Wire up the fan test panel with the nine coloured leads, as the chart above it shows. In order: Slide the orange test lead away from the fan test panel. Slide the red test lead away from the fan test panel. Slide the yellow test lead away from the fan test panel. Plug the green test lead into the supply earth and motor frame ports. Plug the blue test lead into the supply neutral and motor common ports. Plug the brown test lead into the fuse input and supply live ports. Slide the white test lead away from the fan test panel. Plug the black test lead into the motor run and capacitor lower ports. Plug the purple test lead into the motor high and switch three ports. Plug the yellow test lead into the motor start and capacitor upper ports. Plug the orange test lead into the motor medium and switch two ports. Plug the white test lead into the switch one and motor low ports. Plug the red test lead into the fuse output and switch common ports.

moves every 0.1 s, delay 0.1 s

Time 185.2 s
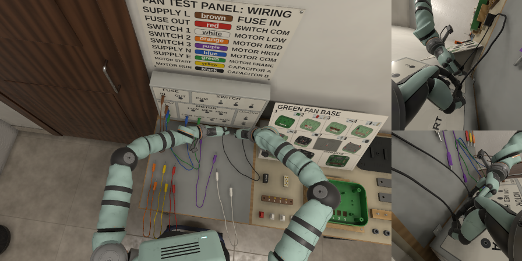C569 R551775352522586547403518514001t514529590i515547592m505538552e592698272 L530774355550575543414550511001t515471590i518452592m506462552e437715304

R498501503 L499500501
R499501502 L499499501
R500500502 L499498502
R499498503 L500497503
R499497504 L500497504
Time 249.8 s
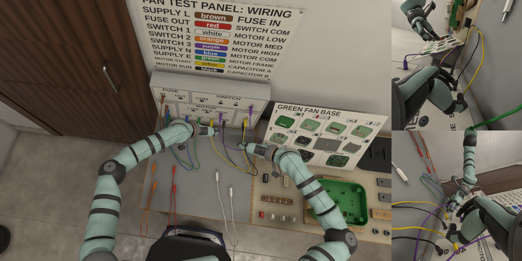C569 R548751326478581554407466514010t514523591i514556592m505536562e614718237 L514768352522585547402517514010t514477591i514444592m505463562e425716294

R476493455500500498500 L484492475501500501500
R468497460500501496500 L478492468502500502500
R461501464500500495500 L473493462503501502500
R456503467501500496500e492518509 L472495458503501502500
R454504469502501496500 L471496456502501502500
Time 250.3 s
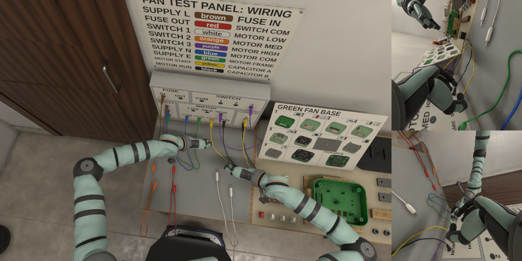C569 R530751304485582555405473514010t514523591i514556592m505536562e616714234 L501765335520584551402514515010t514477591i514444592m505463562e406708291

R455505471502502495500 L470494458503501502500
R455505474502502495500 L470494461503501502500
R453506479501502495500 L470496467502500502500
R451507484501502495500 L470498476502500502500
R450509491502502495500 L470500486502501502500
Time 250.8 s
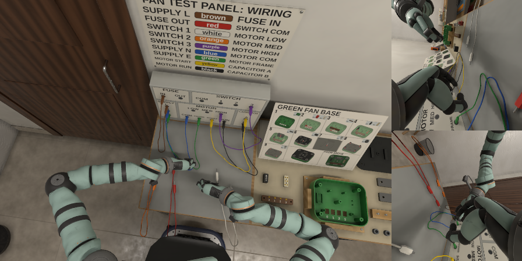C569 R504756292494581558403481517010t514523591i514556592m505536562e598737245 L485763316517581556402509516010t514477591i514444592m505463562e386710280

R450511496502502495500 L470500494502501502500
R450511500502501495500 L471501500502500502500
R450512502501501495500 L471502503502500502500
R451512503501502495500 L472502504502500502500
R451512503502502495500 L472502504502500502500
